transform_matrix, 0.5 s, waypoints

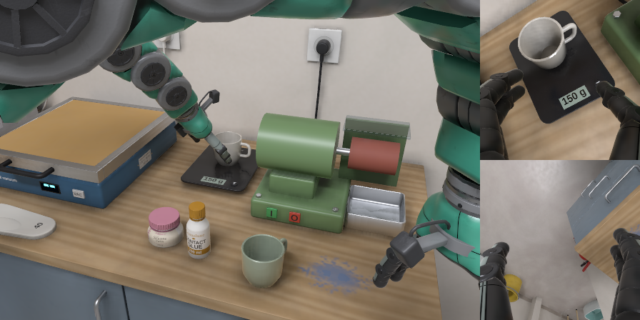R 468 -489 203, 0 0 -100, 39 92 0, 126, tips 0 -75 146, 12 74 147, -12 74 147. L 727 111 105, 58 10 -81, -12 -97 -21, 92, tips 0 55 145, 12 -54 147, -12 -54 147. Camera 111 -533 550, 65 59 -48, 67 -74 0
right matrix: -0.920 0.392 0.000 0.468 0.392 0.920 -0.003 -0.489 -0.001 -0.003 -1.000 0.203; gripper: 0.126; thumb: 0.000 -0.075 0.146; index: 0.012 0.074 0.147; middle: -0.012 0.074 0.147
left matrix: 0.804 -0.116 0.584 0.727 -0.214 -0.971 0.102 0.111 0.555 -0.207 -0.805 0.105; gripper: 0.092; thumb: 0.000 0.055 0.145; index: 0.012 -0.054 0.147; middle: -0.012 -0.054 0.147

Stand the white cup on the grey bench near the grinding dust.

right matrix: -0.920 0.392 -0.001 0.468 0.392 0.920 -0.004 -0.489 -0.001 -0.004 -1.000 0.203
left matrix: 0.908 -0.276 0.315 0.762 -0.288 -0.957 -0.006 0.130 0.303 -0.085 -0.949 0.122
